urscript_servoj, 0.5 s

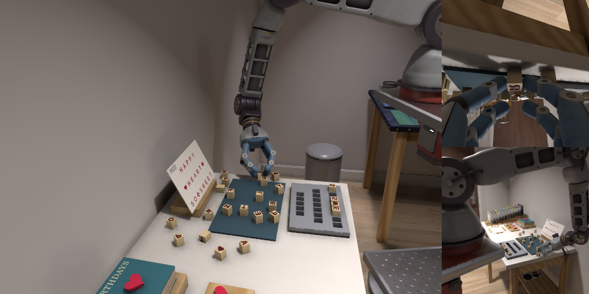R joints 20 69 97 57 60 104, 683 18 38, -7 80 -60, -100 -9 0, 17, tips 19 -17 147, 18 16 147, -18 16 146, -18 -16 147. Torso joints 553. Base. Camera 800 862 491, 0 -92 -40, -100 3 -6
servoj([0.3423, 1.2127, 1.6868, 1.0024, 1.0410, 1.8236])
rq_move(221)
set_thumb([0.019, -0.017, 0.147])
set_index([0.018, 0.016, 0.147])
set_middle([-0.018, 0.016, 0.146])
set_ring([-0.018, -0.016, 0.147])
set_torso([0.553])
set_base([0.000, 0.000, 0.0000])

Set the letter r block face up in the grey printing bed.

servoj([0.3424, 1.1647, 1.7180, 0.9943, 1.0501, 1.8397])
rq_move(255)
set_thumb([0.019, -0.007, 0.143])
set_index([0.018, 0.002, 0.142])
set_middle([-0.018, 0.003, 0.141])
set_ring([-0.018, -0.002, 0.141])
